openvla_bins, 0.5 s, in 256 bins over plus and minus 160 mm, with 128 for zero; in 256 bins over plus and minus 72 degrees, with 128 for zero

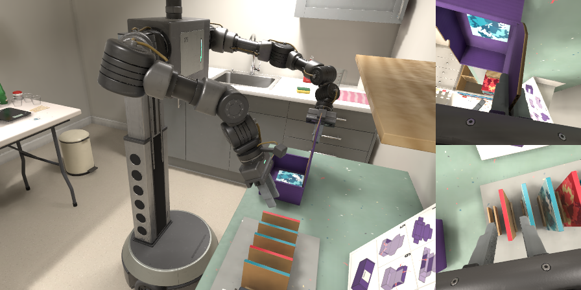R 146 141 755, 44 86 25, -36 43 -83, 34. L 383 -21 1108, -32 91 -27, 91 22 -34, 3. Base. Camera 1491, 5 -89 -45

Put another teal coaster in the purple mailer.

129 157 111 127 128 128 79 128 128 128 128 128 128 1 128 128 128
